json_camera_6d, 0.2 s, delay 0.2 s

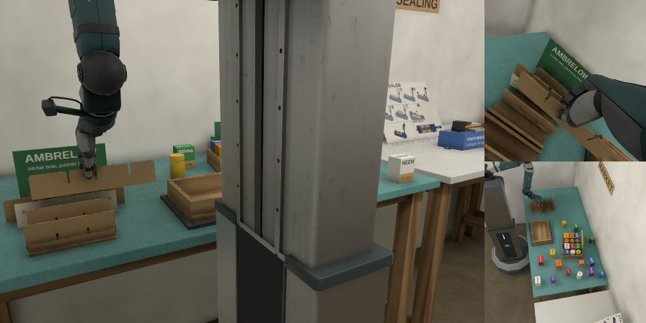R -325 23 742, -7 97 22, -49 -22 84, 0, tips 16 41 123, 22 56 125, 5 54 123. Base. Camera 322, 0 -97 -25
{"arm": {"position": [-0.325, 0.023, 0.742], "rotation": [-0.870, 0.050, -0.490, -0.488, -0.225, 0.843], "gripper": 0.000, "thumb": [0.016, 0.041, 0.123], "index": [0.022, 0.056, 0.125], "middle": [0.005, 0.054, 0.123]}, "base": [0.000, 0.000, 0.000]}

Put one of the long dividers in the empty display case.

{"arm": {"position": [-0.324, 0.023, 0.742], "rotation": [-0.869, 0.048, -0.492, -0.489, -0.225, 0.843], "gripper": 0.000, "thumb": [0.016, 0.046, 0.121], "index": [0.021, 0.053, 0.124], "middle": [0.004, 0.051, 0.122]}, "base": [-0.108, -0.001, 0.024]}
